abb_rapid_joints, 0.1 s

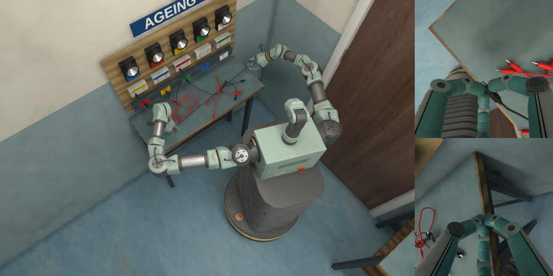R joints 91 16 -125 42 -29 48 -82, 737 -76 822, 33 63 -71, -33 -63 -71, 0, tips 0 -5 149, 5 3 148, -5 3 148. L joints 127 90 -121 109 -128 116 -2, 346 522 877, 0 0 -100, 95 30 0, 5, tips 0 15 131, 5 -4 131, -8 -5 132. Torso joints 264. Base. Camera -445 446 2298, 45 -8 -89, -24 -97 -3
T_ROB_R: MoveAbsJ [91.3,15.9,-125.0,42.2,-29.1,48.0,-82.2], vmax, fine, tool0;
T_ROB_R: g_MoveTo 0.0;
T_ROB_R: Set_thumb [0.0,-5.0,148.8];
T_ROB_R: Set_index [4.9,3.1,148.4];
T_ROB_R: Set_middle [-5.4,3.1,147.5];
T_ROB_L: MoveAbsJ [126.6,89.9,-121.5,109.1,-127.6,116.4,-2.4], vmax, fine, tool0;
T_ROB_L: g_MoveTo 4.8;
T_ROB_L: Set_thumb [0.0,15.4,131.2];
T_ROB_L: Set_index [5.1,-4.1,130.6];
T_ROB_L: Set_middle [-7.7,-4.8,131.7];
Set_torso [264.2];
Set_base [0.0,0.0,0.0];

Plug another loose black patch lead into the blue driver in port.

T_ROB_R: MoveAbsJ [91.4,15.9,-125.1,42.2,-29.1,47.9,-82.1], vmax, fine, tool0;
T_ROB_R: g_MoveTo 45.7;
T_ROB_R: Set_thumb [0.0,25.9,126.8];
T_ROB_R: Set_index [-30.0,-17.8,115.5];
T_ROB_R: Set_middle [27.6,-15.8,116.6];
T_ROB_L: MoveAbsJ [126.6,89.9,-121.5,109.0,-127.5,116.3,-2.4], vmax, fine, tool0;
T_ROB_L: g_MoveTo 0.0;
T_ROB_L: Set_thumb [0.0,-2.5,117.6];
T_ROB_L: Set_index [1.1,10.8,121.6];
T_ROB_L: Set_middle [0.3,10.1,119.7];
Set_base [0.1,0.0,0.0];
